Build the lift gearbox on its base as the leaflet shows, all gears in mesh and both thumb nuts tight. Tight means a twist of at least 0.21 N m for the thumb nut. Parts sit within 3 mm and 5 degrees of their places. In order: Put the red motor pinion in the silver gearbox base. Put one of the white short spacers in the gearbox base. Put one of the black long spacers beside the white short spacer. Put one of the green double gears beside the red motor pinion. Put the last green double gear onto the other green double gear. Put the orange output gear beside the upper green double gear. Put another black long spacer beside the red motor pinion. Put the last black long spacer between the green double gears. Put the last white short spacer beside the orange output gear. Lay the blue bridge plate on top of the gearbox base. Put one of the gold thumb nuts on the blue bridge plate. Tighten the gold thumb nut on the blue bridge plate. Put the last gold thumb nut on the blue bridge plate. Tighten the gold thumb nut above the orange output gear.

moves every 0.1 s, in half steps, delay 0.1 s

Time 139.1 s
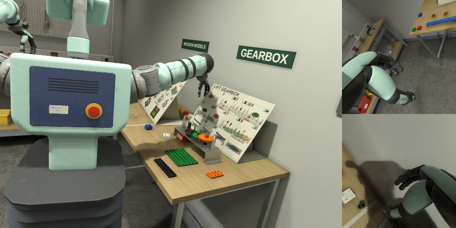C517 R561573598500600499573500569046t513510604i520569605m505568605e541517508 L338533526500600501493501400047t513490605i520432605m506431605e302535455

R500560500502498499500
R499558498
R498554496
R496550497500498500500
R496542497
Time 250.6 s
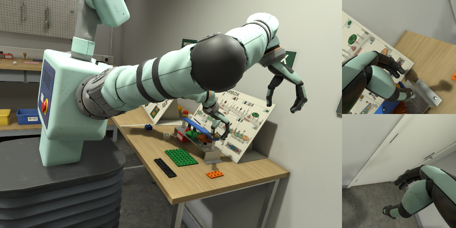C517 R581529398500600500590500457046t513510605i520568606m505569606e521503346 L563583466499600500405499469031t513483604i520440605m505438605e479547504

L508498565i500498500e495484533
L484498574m500499500e486498564
L461498558
L447498538t485495500
L452498505t490489499
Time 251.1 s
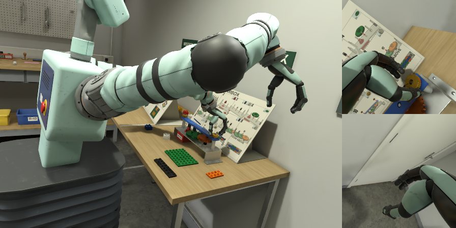C517 R581529398500600500590500457046t513510605i520568606m505569606e522503347 L561583479500600500405500469037t519488605i520439605m506439605e477545513

L462498471t495496499
L487498440t498499500
L513496428
L531496435498502501500i502508500
L540496462i501510499m501507499
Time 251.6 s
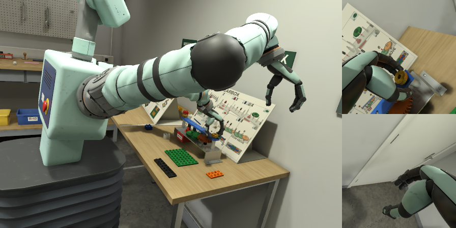C517 R581529400500600500590500457046t513510605i520568606m505569606e521503347 L559584470500600500405500468037t512482604i520435605m504431606e478545512

L538494506i500503500m501506499
L529496539i499500500m500502500
L507498563i500499500
L483498572i500499500m500499500
L461498558
